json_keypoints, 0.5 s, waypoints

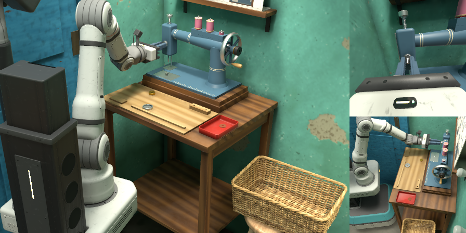R 687 36 170, 96 -29 0, -29 -96 -1, 12. Base. Camera -974 -716 793, 82 34 -46, 39 -92 1
{"arm": {"points": [572.6, 70.6, 170.2, 692.1, 51.3, 170.2, 682.7, 20.2, 169.7]}, "base": [0.0, 0.0, 0.000]}

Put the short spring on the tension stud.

{"arm": {"points": [579.6, 69.2, 170.3, 698.8, 48.6, 170.1, 690.2, 20.2, 169.7]}, "base": [0.5, 0.0, 0.000]}
